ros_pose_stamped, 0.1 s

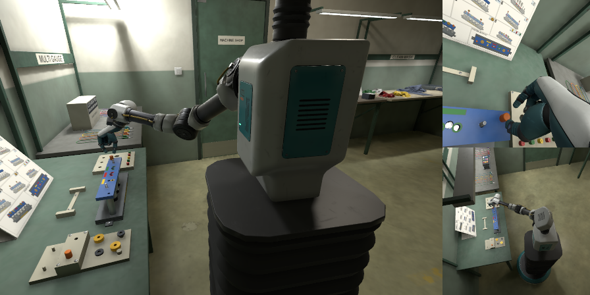R 538 -609 153, 1 -1 -100, 95 -30 2, 13, tips 15 27 124, 15 67 125, 6 43 73, -10 40 64, -21 39 59. Base. Camera 198 423 555, -16 -91 -38, -98 18 0
pose: {position: {x: 0.5384, y: -0.6093, z: 0.1525}, orientation: {x: 0.806, y: 0.592, z: 0.002, w: 0.008}}
gripper: {position: 0.0130}
thumb: {thumb_x: 0.0149, thumb_y: 0.0269, thumb_z: 0.1245}
index: {index_x: 0.0149, index_y: 0.0667, index_z: 0.1250}
middle: {middle_x: 0.0060, middle_y: 0.0431, middle_z: 0.0727}
ring: {ring_x: -0.0099, ring_y: 0.0399, ring_z: 0.0637}
little: {little_x: -0.0211, little_y: 0.0389, little_z: 0.0587}
base: {forward: 0.0000, left: 0.0000, turn_left: 0.000}

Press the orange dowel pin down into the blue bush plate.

pose: {position: {x: 0.5524, y: -0.6118, z: 0.1565}, orientation: {x: 0.806, y: 0.593, z: 0.002, w: 0.007}}
gripper: {position: 0.0129}
thumb: {thumb_x: 0.0149, thumb_y: 0.0264, thumb_z: 0.1246}
index: {index_x: 0.0147, index_y: 0.0662, index_z: 0.1249}
middle: {middle_x: 0.0061, middle_y: 0.0431, middle_z: 0.0739}
ring: {ring_x: -0.0099, ring_y: 0.0398, ring_z: 0.0649}
little: {little_x: -0.0207, little_y: 0.0391, little_z: 0.0594}
base: {forward: 0.0000, left: 0.0001, turn_left: 0.000}
